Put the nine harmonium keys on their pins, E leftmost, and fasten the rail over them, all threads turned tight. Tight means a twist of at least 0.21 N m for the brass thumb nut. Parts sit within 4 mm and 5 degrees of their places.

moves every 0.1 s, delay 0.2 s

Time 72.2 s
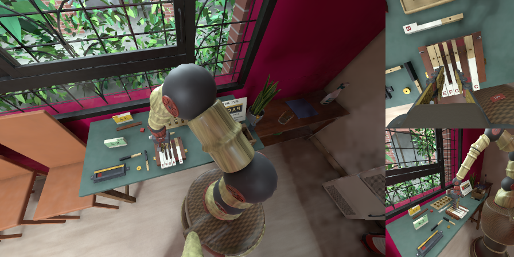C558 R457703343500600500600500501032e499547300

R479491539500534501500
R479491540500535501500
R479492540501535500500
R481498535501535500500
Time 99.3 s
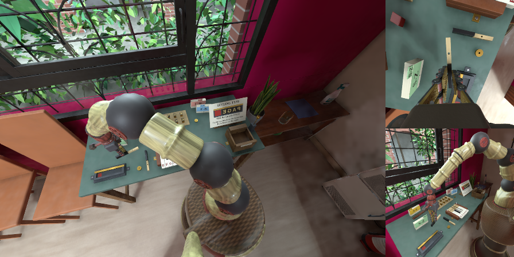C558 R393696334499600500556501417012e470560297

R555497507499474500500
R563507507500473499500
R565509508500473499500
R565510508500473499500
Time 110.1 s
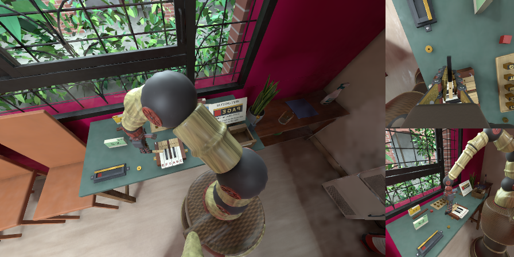C558 R433695336499600499484500599012e492547296

R526500504500464500500
R526500503500464500500
R527500503500463500500
R527500504500463500500
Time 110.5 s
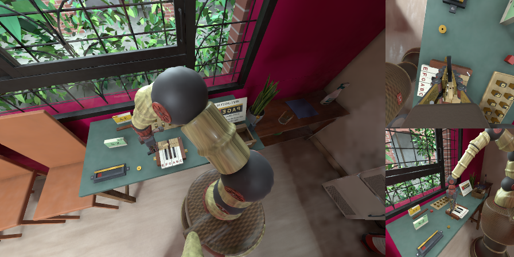C558 R444696338499600498438501579012e497546296

R527499504500463500500
R527500504500463500500
R527501503500463500500
R524501504500464500500
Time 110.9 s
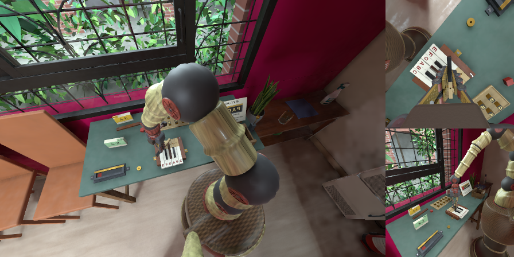C558 R452696339499600498410500544012e500545296

R521502503500466500500
R516505502500471500500
R510507501501477500500
R505506500501484500500
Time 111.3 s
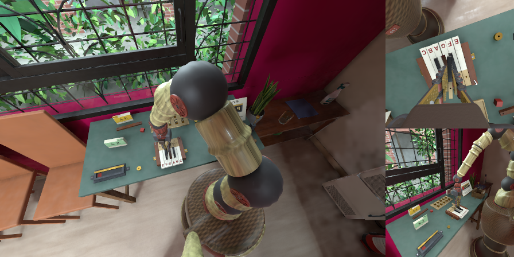C558 R461698340500600497400500497012e504544297

R502504499500490500500
R501501499500495500500
R501500500500497500500
hold
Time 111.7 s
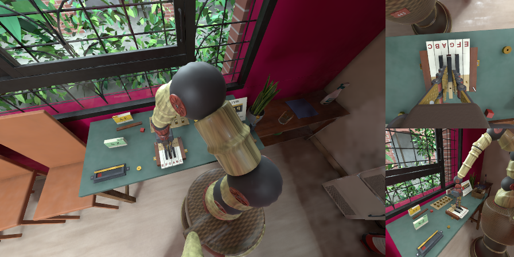C558 R463701341501600497403500476012e504545298

R502499500
hold
hold
hold
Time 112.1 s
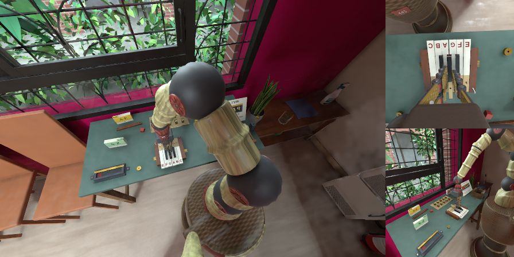C558 R463701341501600497403500475012e503545298

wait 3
R501500500
R501502500
R501503499
R501504499
R501504500
R501504500
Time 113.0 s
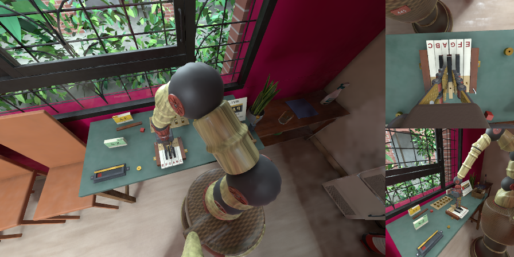C558 R463702341501600497403500475012e503546299

R501504500
R502504499
R502504499
R502504499
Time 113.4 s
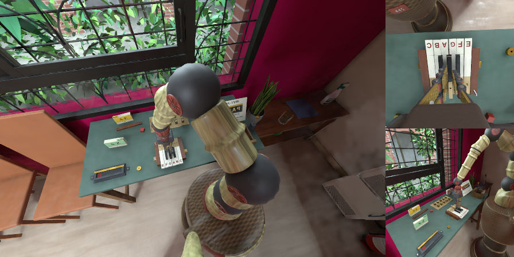C558 R463704341501600497403500475012e502547300

R501505499501500500500
R501505499502500501500
R501504499503500501500
hold
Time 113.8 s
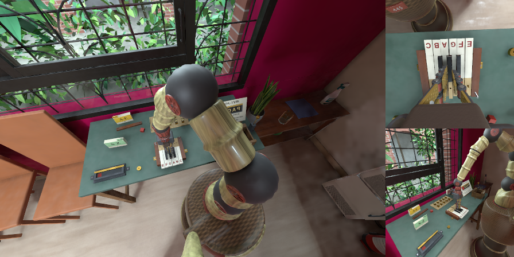C558 R463707341501600498403500475012e500549301

R501499499
hold
hold
R501499500500500500510
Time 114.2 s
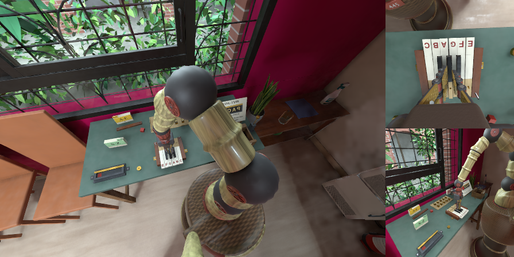C558 R463708340500600500403500475012e500549301

R501499500500500500505
hold
hold
hold
hold
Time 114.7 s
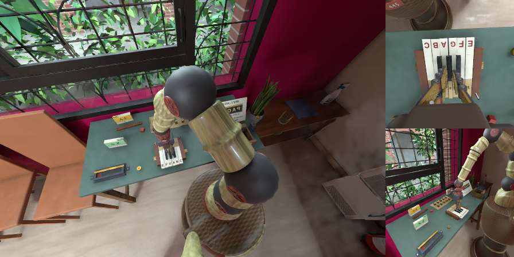C558 R463708340500600500403500475018e500549301

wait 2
R502490500500500500523
R502481500
R500472501500501501500
R497472502500502500500
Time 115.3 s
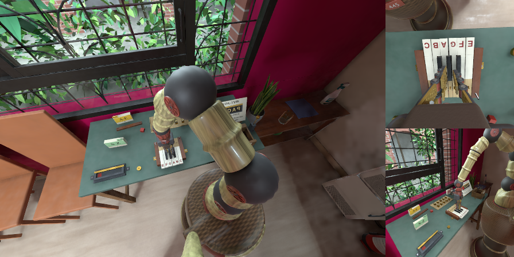C558 R463706340500600500403500475017e502547299

R490480507500506500500
R481491514500510500500
R471500522500514500500
R463502528500518500500
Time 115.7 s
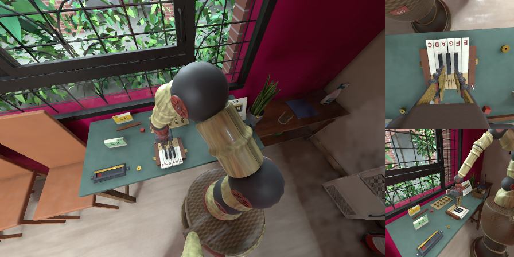C558 R461698342500600501402500479027e504544297

R455502533500522500500
R451503536500525501500
R448503539500526501500
R447503539500527501500
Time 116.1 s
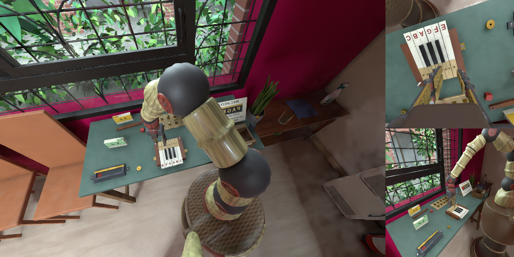C558 R444699354501600500400501507040e492552306

R446502540501527501500
R447503539501527501500
R447503539501526501500
R447503539501526501500
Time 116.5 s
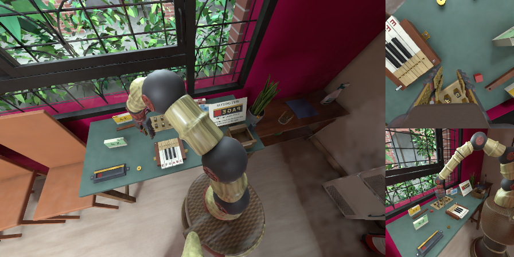C558 R423701370501600499410501543040e479564317

R447503540501527501500
R448503539501527501500
R451504537501525502500
R456507532501524502500
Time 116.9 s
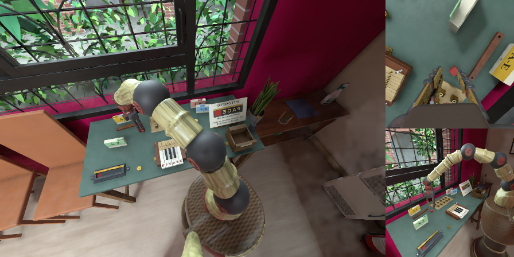C558 R404703384502600499428502569040e470577324

R468513524501521501500
R480519514501518501500
R492519507501513501500
R499514502501508502500
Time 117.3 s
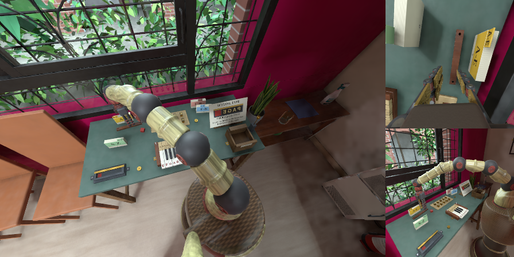C558 R387706397501600499455502589040e460598332

R502506500501504501500
hold
hold
hold
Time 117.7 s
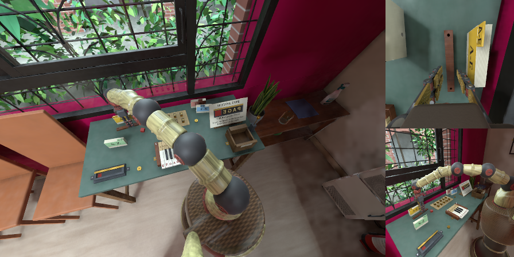C558 R384713399501600500468501595040e457605333

hold
hold
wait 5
R499502499500499501500
R497507498
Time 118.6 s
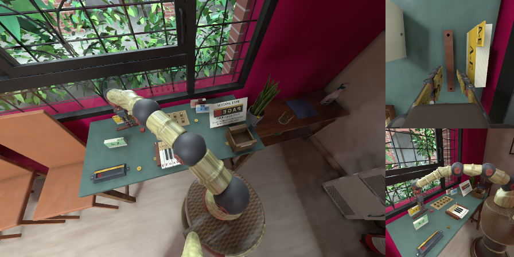C558 R384713399501600500467500595040e458605333

R498510498
R499510498
R501505499
hold
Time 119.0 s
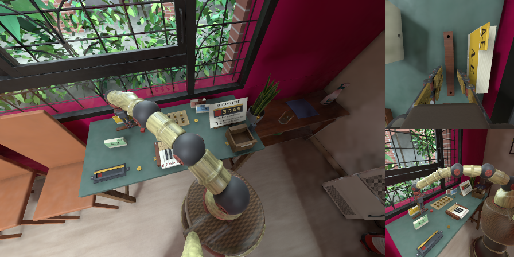C558 R383717399500600500467500594040e457607334

hold
R502497499500500500477
hold
hold
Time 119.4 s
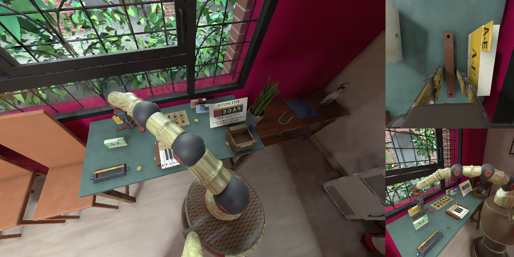C558 R383718399500600500467500594040e456608334

hold
hold
hold
hold
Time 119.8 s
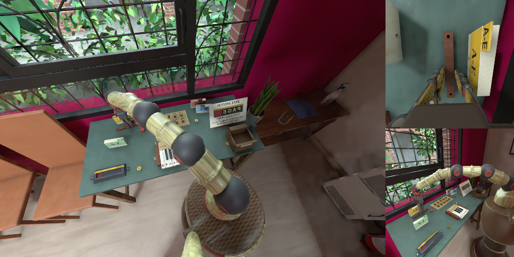C558 R383718399500600500467500594024e456608334

hold
hold
R502498499500500500490
hold
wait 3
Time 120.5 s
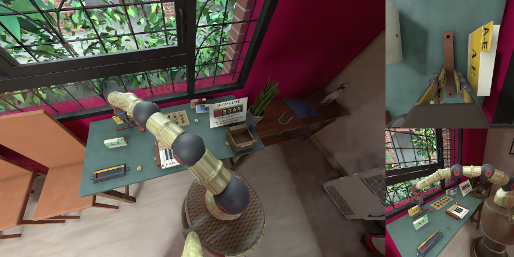C558 R383718399500600500467500594024e456608334

hold
R501490499
R502481499
R506472497
R513472494
R526478488500501500500
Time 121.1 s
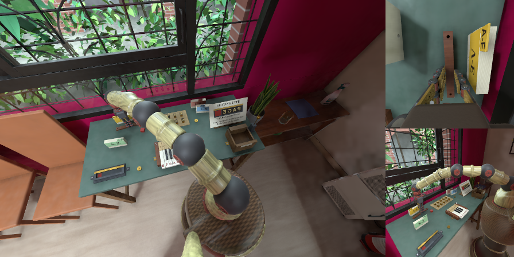C558 R383714399500600500467500594023e458604333

R539486482500502500500
R552490476
R558490472500502500500
R561489471
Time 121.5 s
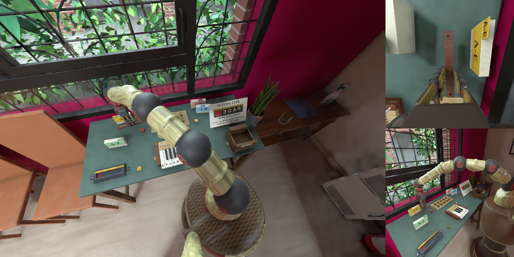C558 R392707395500600500468500595023e463591330

R562489471499502499500
R562489472
R561490471499502499500
R561490471499502499500
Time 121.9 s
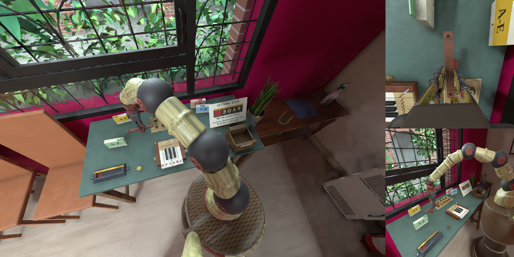C558 R417703382499600501470499596023e479567321

R561490471499502499500
R561489472
R559490473499502499500
R551492477
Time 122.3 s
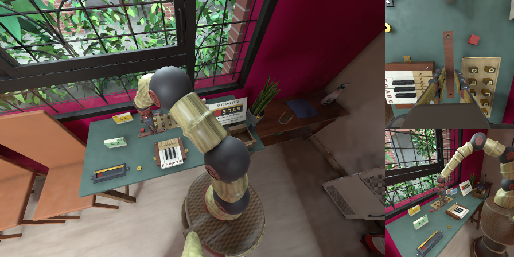C558 R441700371499600500473499596023e493555313

R541495482
R525501489
R513506495500501499500
R505507498
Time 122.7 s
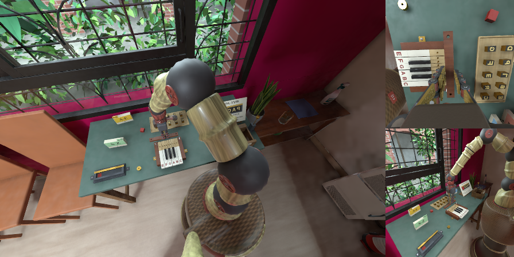C558 R457698363499600500474500597023e501549308

R503505499
hold
hold
hold
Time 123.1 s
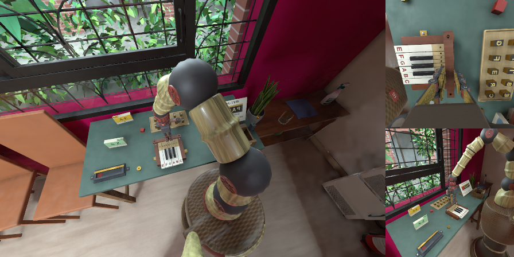C558 R461701361500600500475500597023e502550308

hold
hold
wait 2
R501499500
hold
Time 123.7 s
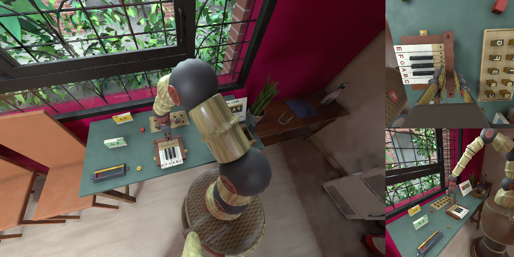C558 R461701361500600500475500597023e502550308

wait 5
R501499499
R501501499
R501503499
R501504500
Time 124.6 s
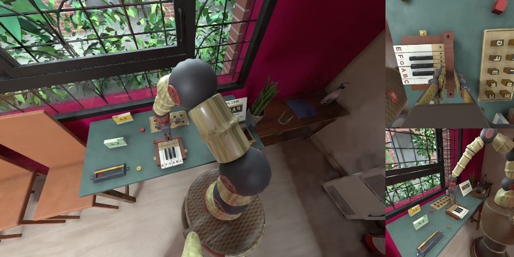C558 R461701361500600500475500597023e501550308

R501504500
R501504499
R502504499
R502504499
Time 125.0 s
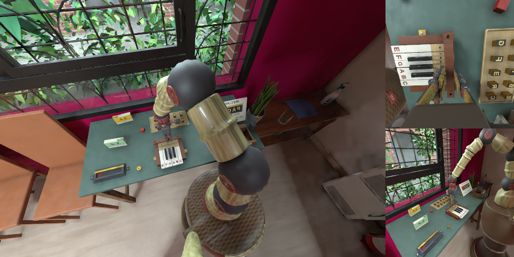C558 R461703361500600500475500597023e501551309

R502504500
R501504500
R501504500
R501504499
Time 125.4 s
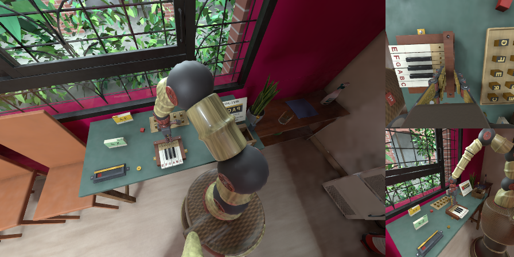C558 R461706361500600500475500597023e500552310

R501503499
hold
hold
hold
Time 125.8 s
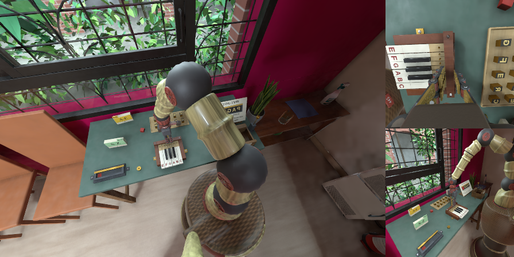C558 R461707361500600500475500597023e499553311

R502499499500500500510
R502499499500500500506
hold
R501498500
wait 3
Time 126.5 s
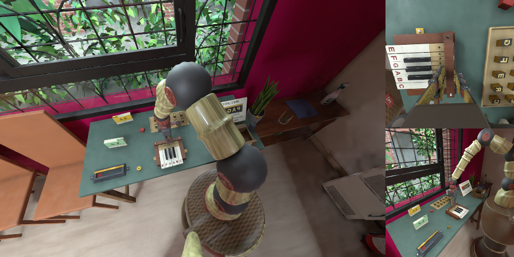C558 R461708361500600500475500597026e499553311

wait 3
R501490499500500500514
R501482499
R500473499500499500500
R499472497500497500500
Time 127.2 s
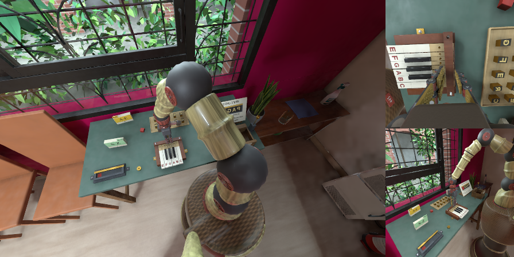C558 R461705361500600500475500597030e500552309

R494480492500494500500
R488492486500490500500
R481503479500485500500
R474505474500481500500
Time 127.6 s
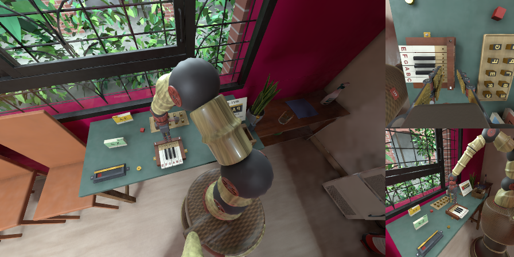C558 R458697358500600500468500595044e501548305

R468508466500476500500
R462508460500472500500
R458510456499468500500
R456510455499467501500
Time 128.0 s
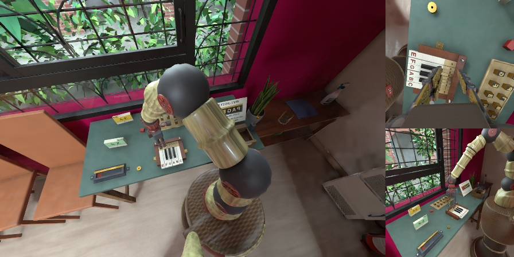C558 R445701346501600501440500580044e494550301

R456510455499467501500
R457509456500468501500
R462508461500471501500
R467507466499475501500
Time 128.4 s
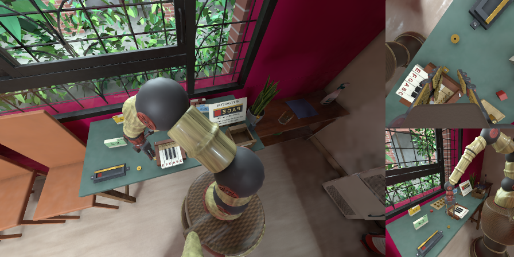C558 R428705328501600501411501545044e483553295

R475506474499481501500
R481506480499485502500
R489509488499491501500
R495511494499495501500
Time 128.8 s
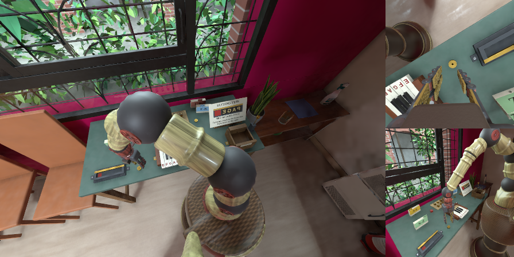C558 R417709317501600501402501518044e476557290

R499508498
R501503499
hold
hold
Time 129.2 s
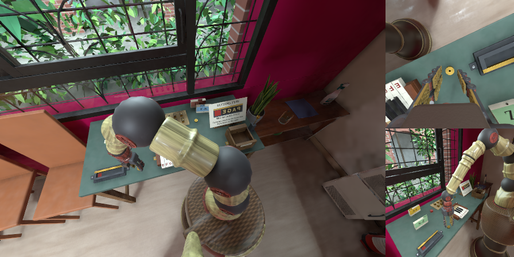C558 R415713316501600500401501513044e474559291

hold
hold
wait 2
R501502500500501500500
R502506500500503500500
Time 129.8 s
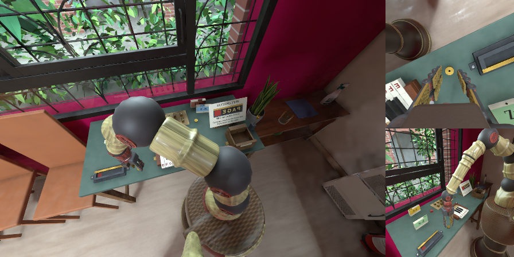C558 R415713316500600500401500514044e474559291

R502509500
R502509500500502500500
R502509499
R502507499
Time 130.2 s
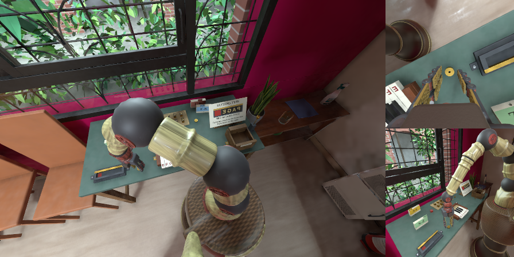C558 R415715316500600500401500516044e472561291

R501503500
R501500500
hold
R502498499500500501477
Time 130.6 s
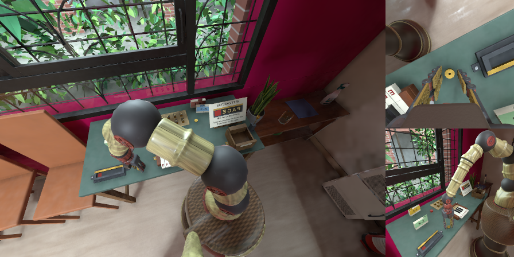C558 R415718316501600500401501517044e471563292

hold
hold
hold
hold
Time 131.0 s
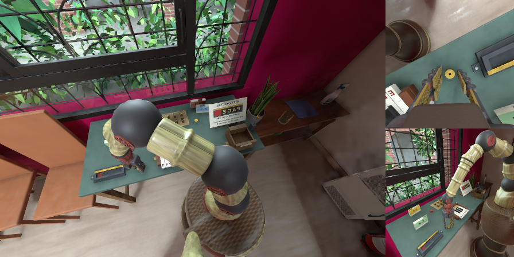C558 R415718316500600500401500517040e471563292

hold
hold
hold
R501498500500500500492
